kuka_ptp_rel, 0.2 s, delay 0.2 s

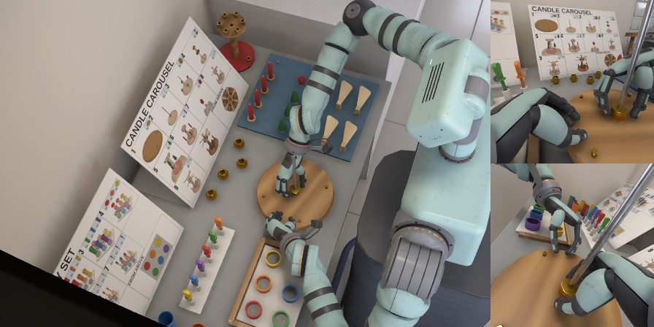R joints 70 45 -94 106 78 -27 34, 361 -9 838, -31 18 -93, 53 85 -1, 32, tips 13 17 105, 17 61 106, 3 61 105. L joints 5 40 -39 122 33 -45 81, 360 78 839, 0 -70 -72, -100 0 -1, 16, tips 13 -25 105, 18 -54 105, 3 -53 105. Torso joints 288. Base. Camera 105 699 2453, 23 -41 -89, -93 -35 -8

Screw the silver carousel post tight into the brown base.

R: PTP_REL {A1 -1.59, A2 -7.45, A3 7.06, A4 -12.60, A5 19.79, A6 -25.70, A7 -23.23}
R: GRIP(32.2)
L: PTP_REL {A1 0.03, A2 0.17, A3 0.06, A4 0.04, A5 0.16, A6 0.11, A7 -0.02}
L: GRIP(19.6)
